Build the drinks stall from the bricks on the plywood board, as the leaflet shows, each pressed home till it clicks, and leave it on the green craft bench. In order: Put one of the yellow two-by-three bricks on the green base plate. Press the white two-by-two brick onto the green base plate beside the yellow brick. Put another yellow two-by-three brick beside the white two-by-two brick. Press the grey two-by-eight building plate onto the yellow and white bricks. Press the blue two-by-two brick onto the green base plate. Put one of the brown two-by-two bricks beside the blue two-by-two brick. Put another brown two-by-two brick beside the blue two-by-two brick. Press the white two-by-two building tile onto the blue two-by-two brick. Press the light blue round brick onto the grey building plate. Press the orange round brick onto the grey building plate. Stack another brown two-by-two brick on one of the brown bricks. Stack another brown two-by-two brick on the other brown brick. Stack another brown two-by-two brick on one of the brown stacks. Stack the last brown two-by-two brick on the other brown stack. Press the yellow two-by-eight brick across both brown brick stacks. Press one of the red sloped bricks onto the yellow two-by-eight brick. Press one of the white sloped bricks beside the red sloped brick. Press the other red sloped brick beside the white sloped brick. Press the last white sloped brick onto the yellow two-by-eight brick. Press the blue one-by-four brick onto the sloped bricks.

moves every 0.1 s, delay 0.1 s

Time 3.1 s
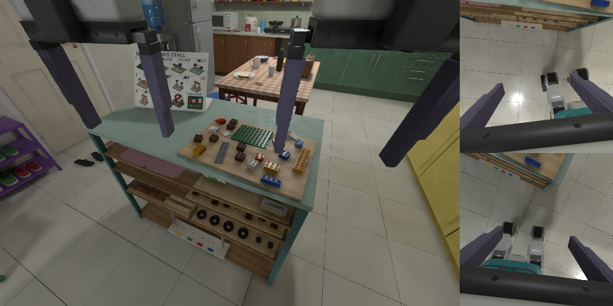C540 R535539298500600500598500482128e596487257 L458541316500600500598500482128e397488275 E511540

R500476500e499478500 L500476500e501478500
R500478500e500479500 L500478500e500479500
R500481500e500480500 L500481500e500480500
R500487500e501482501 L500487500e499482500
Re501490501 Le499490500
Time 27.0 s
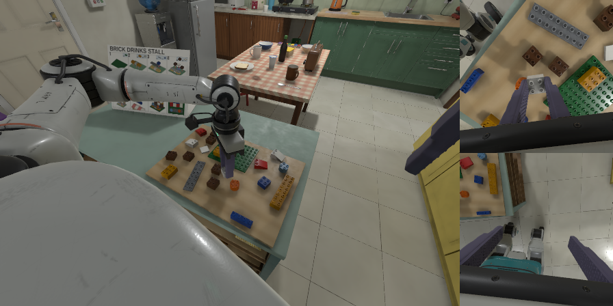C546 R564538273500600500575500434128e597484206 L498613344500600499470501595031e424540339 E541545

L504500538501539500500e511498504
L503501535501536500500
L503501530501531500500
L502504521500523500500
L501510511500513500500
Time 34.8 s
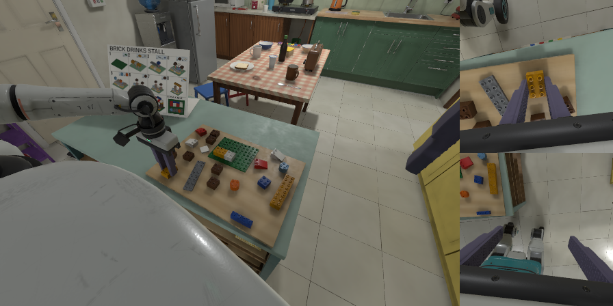C546 R564538273500600500575500434128e597484206 L448621349500600500414500551031e387535310 E541545

L529478506500521500500
L544482509499531500500
L555490511499539500500
L561496512500543500500
L563499512501544500500e550503540
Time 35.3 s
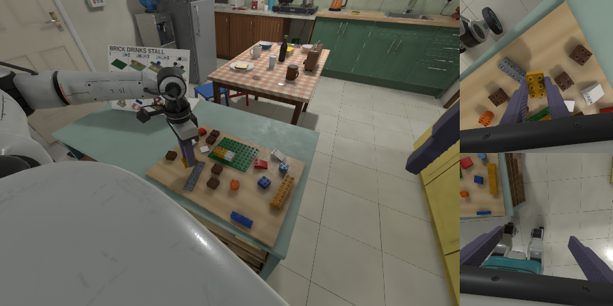C546 R564538273500600500575500434128e597484206 L469613354500600499453501588031e398537323 E541545

L562500512501545499500e553500534
L562500513501544499500
L557501511500541499500
L549500510500536499500
L534500507501525499500
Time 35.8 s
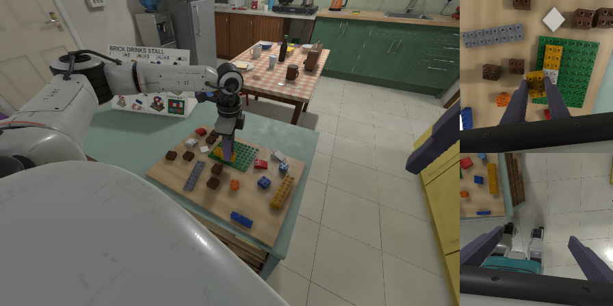C546 R564538273500600500575500434128e597484206 L502613360499600499531501595031e427538341 E541545

L520502504501514499500
L508508502
L502513501500501500500
L499513500
L500510500
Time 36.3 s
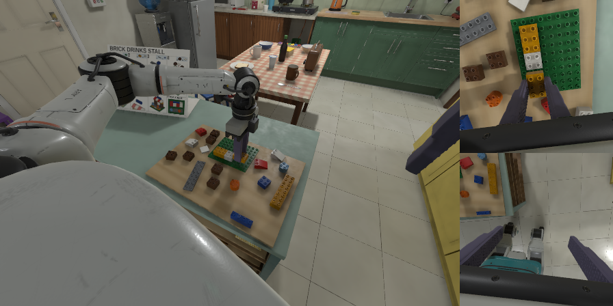C546 R564538273500600500575500434128e597484206 L509618362499600500548500587031e438541343 E541545

hold
L499502500
hold
hold
L499502501
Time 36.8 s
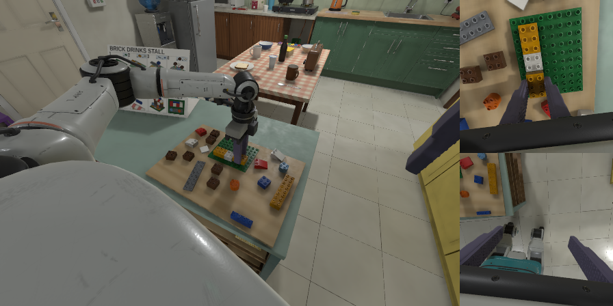C546 R564538273500600500575500434128e597484206 L509619362500600500548500588031e438541343 E541545

L498503501500499500500
L498504501
L499503500
L500502501
hold
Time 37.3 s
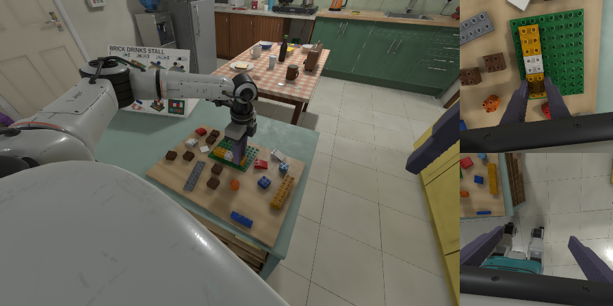C546 R564538273500600500575500434128e597484206 L509620362500600500547500588031e437542343 E541545

hold
L500501500
L500504500
L500507500
L500510500
L500512500
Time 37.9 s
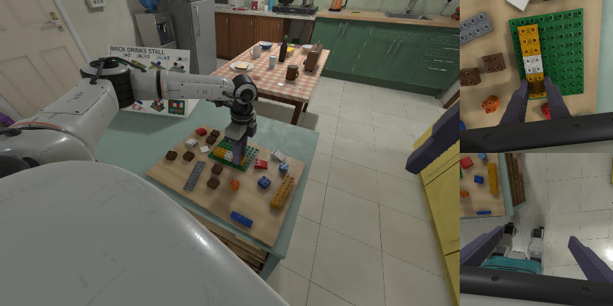C546 R564538273500600500575500434128e597484206 L509621363500600500547500588031e437542344 E541545

hold
hold
L500505500
L500502500
L500501500
hold
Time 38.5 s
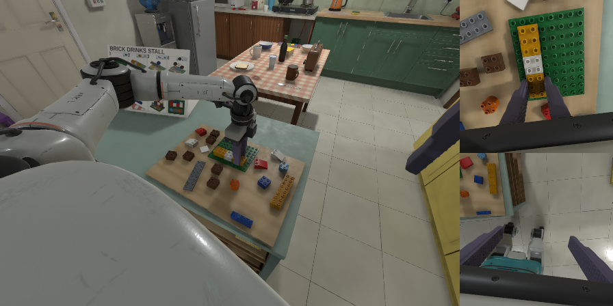C546 R564538273500600500575500434128e597484206 L509621362500600500547500588031e437542343 E541545

hold
hold
L500501500500500500512
hold
hold
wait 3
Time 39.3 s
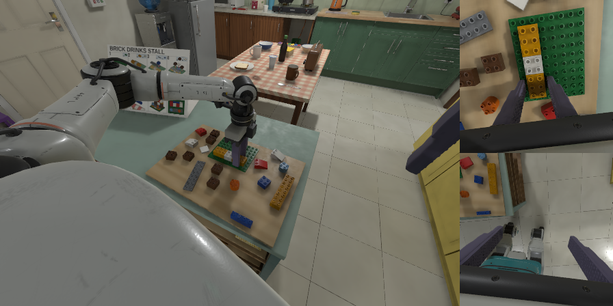C546 R564538273500600500575500434128e597484206 L509622362500600500547500588043e437542343 E541545

L500499500
L500495500
L500491500
L500487500
L500484500500501500500
L497488499500504500500
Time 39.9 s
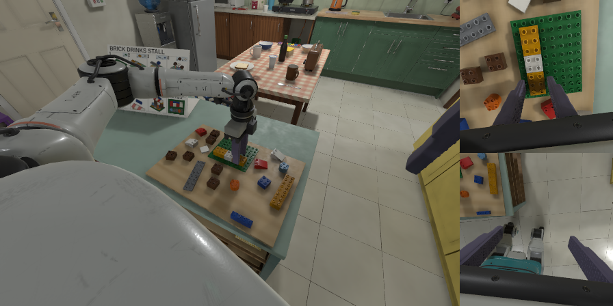C546 R564538273500600500575500434128e597484206 L509617362500600500547500588043e437541343 E541545

L491495496500509500500
L480499492500518500500
L470500489500528500500
L463501486499535500500
L460500484499539500500
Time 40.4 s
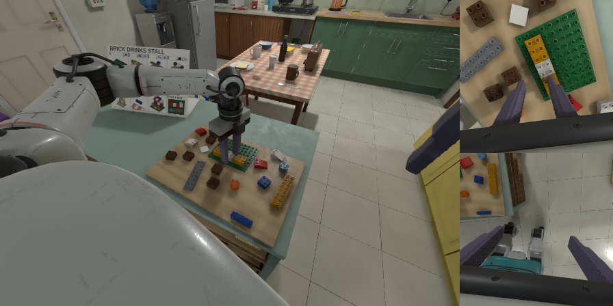C546 R564538273500600500575500434128e597484206 L499615358500600501574499567043e428540341 E541545

L459500484499541501500
L458501484500541501500
L460503485500539501500
L463506486499536501500
L472510489499528501500
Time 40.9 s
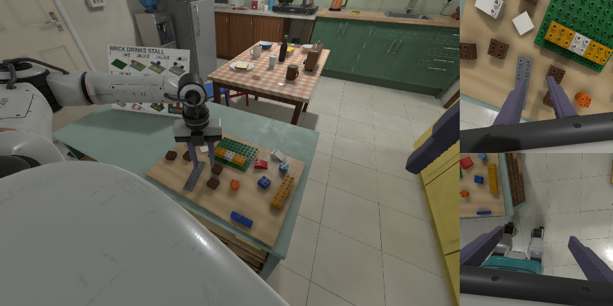C546 R564538273500600500575500434128e597484206 L477616350500600501600500499043e406539330 E541545

L482512493500518500500
L491510496500509500500
L497506499
hold
L500501500
